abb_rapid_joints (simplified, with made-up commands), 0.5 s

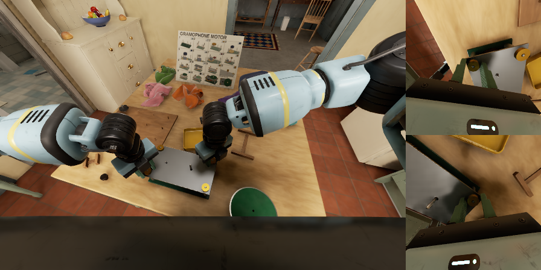R joints 127 15 -117 109 95 -65 55, 407 -35 89, 0 -1 -100, 58 -82 1, 33. L joints 110 50 -100 131 -101 83 -52, 367 194 89, 1 1 -100, 73 -68 0, 33. Torso joints 433. Base. Head 0 52. Camera 175 0 536, 62 0 -79, 0 -100 0
T_ROB_R: MoveAbsJ [126.8,14.8,-116.5,109.3,95.0,-64.9,55.1], v10, fine, tool0;
T_ROB_R: g_MoveTo 33.0;
T_ROB_L: MoveAbsJ [109.6,50.1,-99.6,130.6,-101.0,82.5,-51.6], v10, fine, tool0;
T_ROB_L: g_MoveTo 33.0;
Set_torso [432.6];
Set_base [0.0,0.0,0.0];
Set_head [0.1,52.0];

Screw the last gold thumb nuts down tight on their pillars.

T_ROB_R: MoveAbsJ [125.6,15.6,-114.9,109.2,94.3,-66.5,-4.2], v20, fine, tool0;
T_ROB_L: MoveAbsJ [106.8,50.3,-96.3,130.7,-101.6,84.6,8.9], v30, fine, tool0;
Set_torso [431.6];
Set_head [0.1,51.9];
